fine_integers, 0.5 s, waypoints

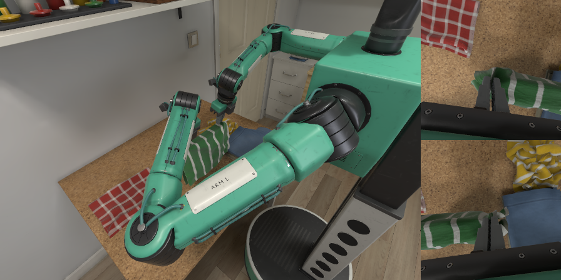R 488 99 1026, 26 1 -97, -1 -100 -1, 2. L 493 305 1027, 26 -1 -97, 0 -100 1, 5. Base. Camera 14 655 1555, 52 -54 -66, -75 -66 -4
48765,9858,102559,-31061,133,-4139,203,49300,30514,102655,31092,44,4085,456,0,0,0

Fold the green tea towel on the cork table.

49697,9655,98157,-31172,143,-4124,0,50368,30789,98290,31192,69,4069,666,-3,-2,0
